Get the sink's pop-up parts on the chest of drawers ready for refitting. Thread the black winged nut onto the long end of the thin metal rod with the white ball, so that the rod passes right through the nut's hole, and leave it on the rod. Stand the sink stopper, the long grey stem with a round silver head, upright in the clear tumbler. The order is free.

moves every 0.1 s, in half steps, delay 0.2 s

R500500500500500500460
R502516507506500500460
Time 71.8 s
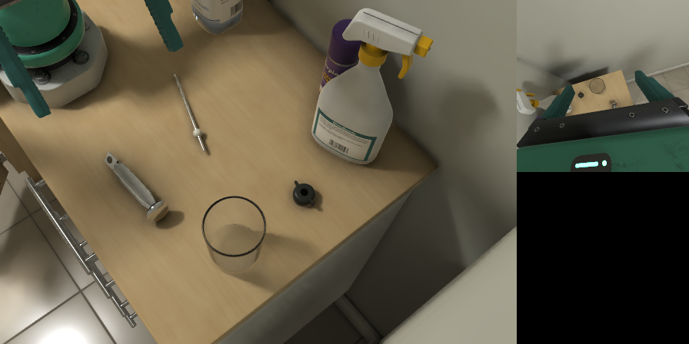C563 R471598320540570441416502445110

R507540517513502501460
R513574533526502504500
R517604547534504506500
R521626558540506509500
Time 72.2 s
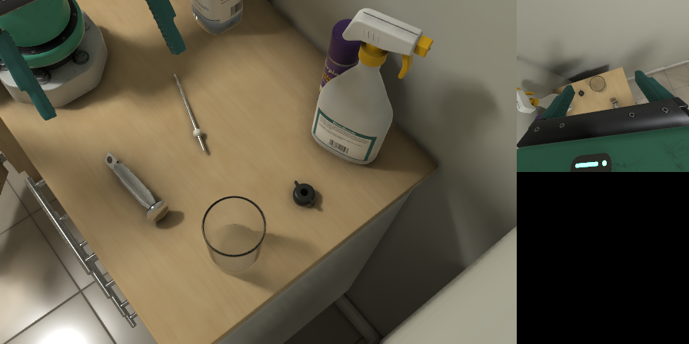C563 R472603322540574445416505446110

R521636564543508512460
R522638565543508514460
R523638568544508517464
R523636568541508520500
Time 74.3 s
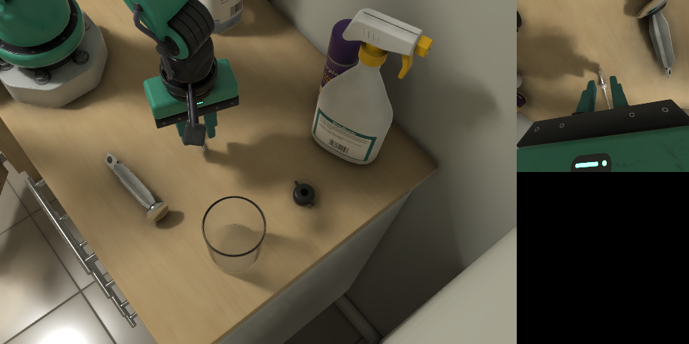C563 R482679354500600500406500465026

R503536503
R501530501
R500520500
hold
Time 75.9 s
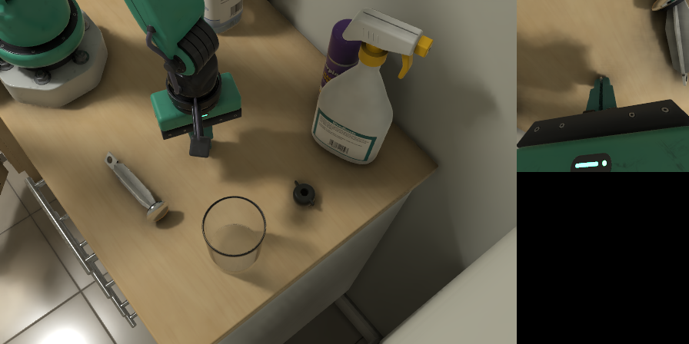C563 R483686355500600500406500465003

R515452489495494493500
R536442471487486481500
R558440455478478470500
R576440447471470464500
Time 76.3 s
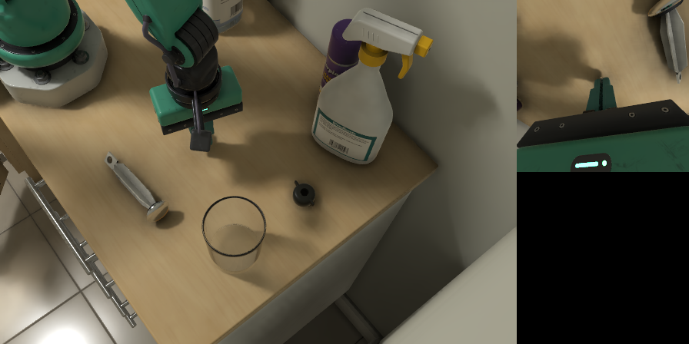C563 R484681354502600499407502463003

R586440445468468461500
R592440445465468461500
R594440445462468461500
R594440445461470463500
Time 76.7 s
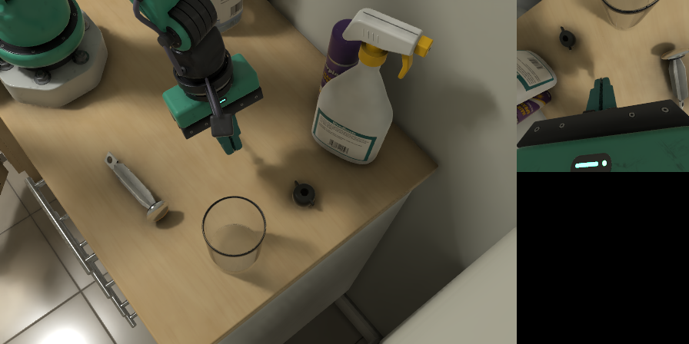C563 R496671345524596485416513448003

R593440446458470463500
R592438448457472464500
R590438446455474466500
R590436446454476467500
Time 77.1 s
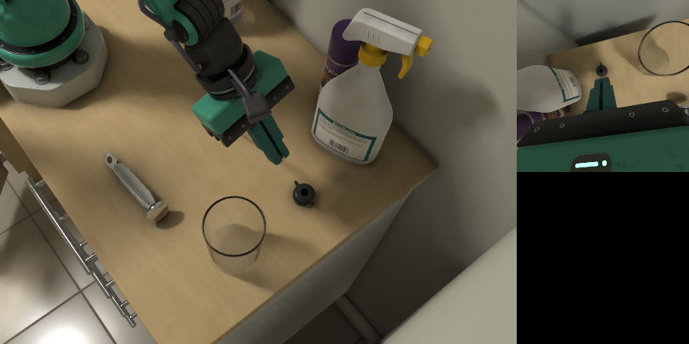C563 R514660335550581469432515429003

R589438448453478469500
R586440451453480469500
R570458463460484476500
R550484480474488485500
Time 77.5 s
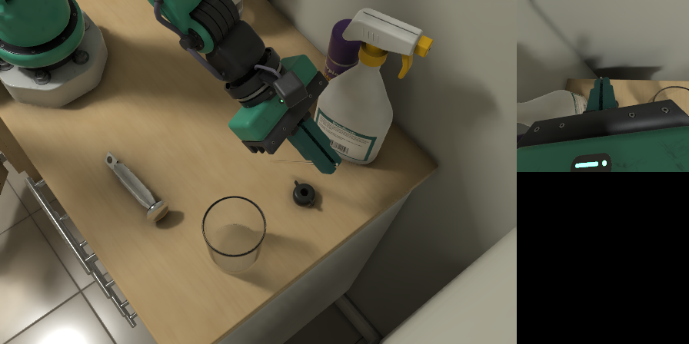C563 R529650327568561459444506417003

R529504494
R518512500496496496500
hold
hold
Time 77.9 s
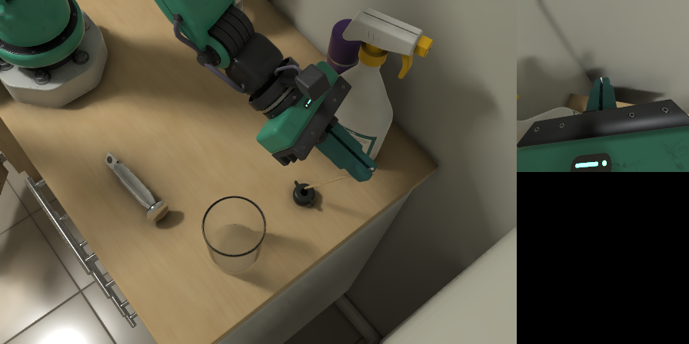C563 R536648324574551456449500414003

R501502501
R500502500500500500500
hold
R500500500
R499502501
R496510502
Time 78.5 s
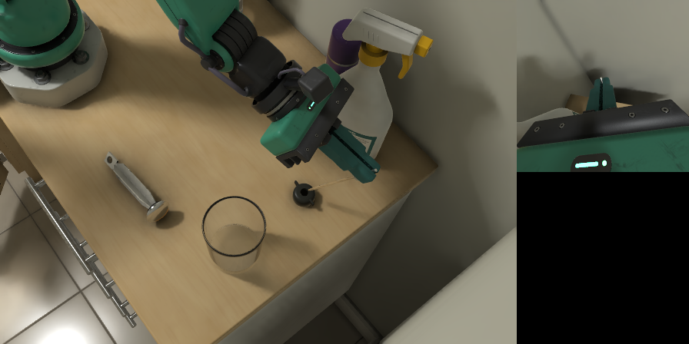C563 R536649324575550456449500414003

R492518503
R489526506
R489528506
R492528501502500504500
R497528495504500511500
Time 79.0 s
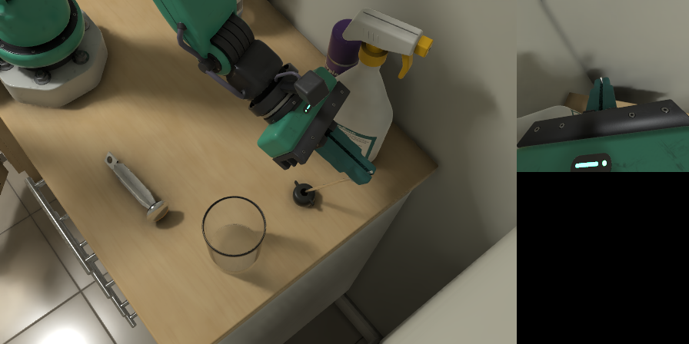C563 R535652325574550456449500414003

R506530478510500522500
R515530468515502532500
R522532460518500537500
R522536463520500541500
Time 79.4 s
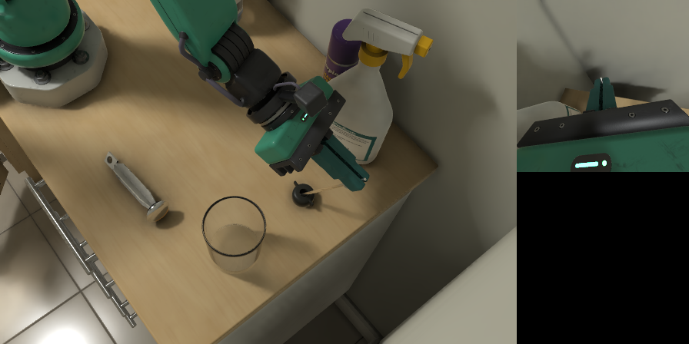C563 R535657323570557457449499414003

R523538475520496541500
R523538483520494541500
R524538491521492540500
R522538496521492540500
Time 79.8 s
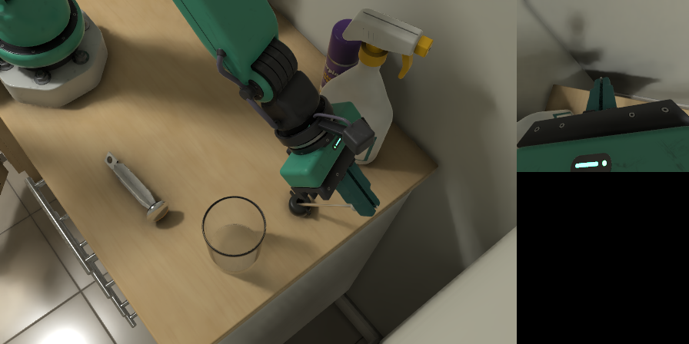C563 R539662318557574464450497414003

R520540499521492540500
R518542500521492540500
R517544502521492540500
R514546502522492538500
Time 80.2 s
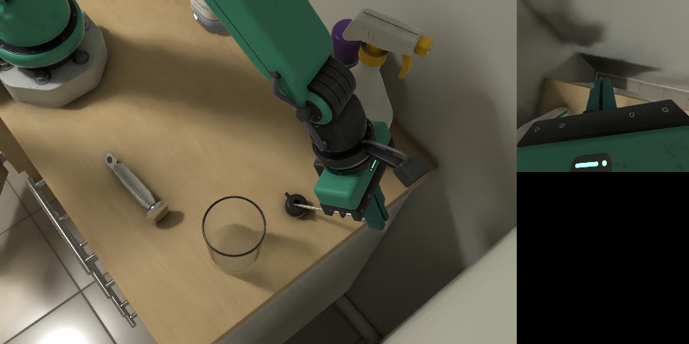C563 R543669317536590477455496411003

R512546505522490538500
R510546506521490537500
R509542508519492533500
R507534507514492526500
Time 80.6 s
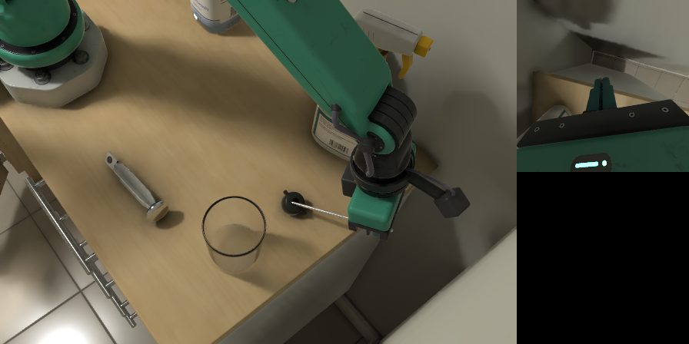C563 R545676317518598489460497408003

R513524506510494516500
R519516506
R522510506501496501500
R520506507
